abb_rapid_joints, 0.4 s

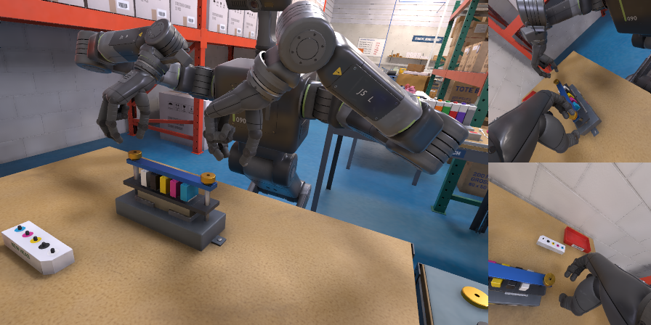R joints 115 38 -83 121 72 -105 98, 471 -136 969, 0 0 -100, 94 -35 0, 32, tips 15 23 124, 23 70 125, 6 71 125, -10 40 65, -21 39 59. L joints 98 41 -61 92 115 -91 -40, 480 129 988, -1 0 -100, 12 99 0, 30, tips 16 -25 123, 23 -69 125, 6 -70 125, -10 -40 65, -21 -39 59. Torso joints 175. Base. Camera 884 333 1161, -84 -38 -38, -44 89 9
T_ROB_R: MoveAbsJ [115.5,38.1,-83.1,121.0,72.0,-105.2,97.7], vmax, fine, tool0;
T_ROB_R: g_MoveTo 32.0;
T_ROB_R: Set_thumb [15.4,23.4,123.9];
T_ROB_R: Set_index [23.3,70.2,125.4];
T_ROB_R: Set_middle [5.9,70.7,124.9];
T_ROB_R: Set_ring [-10.0,40.1,65.4];
T_ROB_R: Set_little [-21.3,39.5,59.0];
T_ROB_L: MoveAbsJ [97.9,40.7,-60.8,91.9,115.0,-90.7,-39.8], vmax, fine, tool0;
T_ROB_L: g_MoveTo 29.6;
T_ROB_L: Set_thumb [15.5,-25.1,123.4];
T_ROB_L: Set_index [23.5,-69.2,124.9];
T_ROB_L: Set_middle [5.8,-70.2,124.7];
T_ROB_L: Set_ring [-9.9,-40.0,65.0];
T_ROB_L: Set_little [-21.0,-39.0,59.0];
Set_torso [174.5];
Set_base [0.0,0.0,0.0];

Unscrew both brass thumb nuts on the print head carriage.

T_ROB_R: MoveAbsJ [120.0,31.3,-89.3,115.6,74.4,-104.7,105.5], vmax, fine, tool0;
T_ROB_R: g_MoveTo 36.2;
T_ROB_R: Set_thumb [15.2,21.1,124.2];
T_ROB_R: Set_index [23.4,72.7,125.9];
T_ROB_R: Set_middle [5.9,71.8,125.2];
T_ROB_R: Set_ring [-10.0,40.4,66.1];
T_ROB_R: Set_little [-21.1,39.7,59.4];
T_ROB_L: MoveAbsJ [98.3,27.4,-62.9,76.9,120.0,-105.4,-68.5], vmax, fine, tool0;
T_ROB_L: g_MoveTo 35.2;
T_ROB_L: Set_thumb [14.8,-21.7,123.8];
T_ROB_L: Set_index [23.2,-72.2,125.3];
T_ROB_L: Set_middle [6.8,-72.3,125.1];
T_ROB_L: Set_ring [-9.9,-40.1,65.4];
T_ROB_L: Set_little [-21.1,-39.3,59.6];
Set_base [-0.1,-0.2,0.0];
